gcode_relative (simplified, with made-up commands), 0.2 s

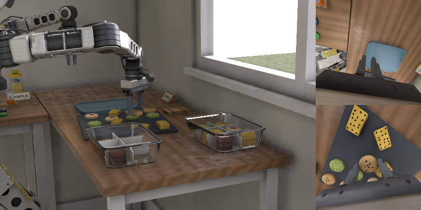R 496 -176 845, 0 0 -100, -87 -49 0, 53. L 421 272 982, 0 0 -100, 99 -15 0, 15. Base. Camera -290 -1747 1268, 48 85 -22, 87 -49 -3

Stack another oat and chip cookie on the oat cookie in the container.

T1 G91 G1 X-13.1 Y-18.5 Z33.1 A0.0 B0.0 C0.0 S51.8
T2 G91 G1 X-0.3 Y0.0 Z-0.1
